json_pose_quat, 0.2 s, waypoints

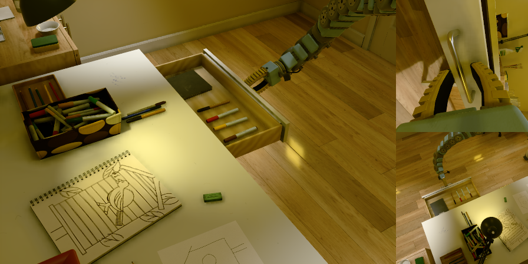R 594 99 22, 1 95 -32, 0 32 95, 36. Camera -459 907 947, 66 -36 -66, -49 -87 -1
{"arm": {"position": [0.594, 0.099, 0.022], "rotation": [0.002, 0.003, 0.814, 0.581], "gripper": 0.036}}

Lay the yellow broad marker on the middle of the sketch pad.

{"arm": {"position": [0.609, 0.049, 0.036], "rotation": [0.004, 0.003, 0.816, 0.578], "gripper": 0.034}}
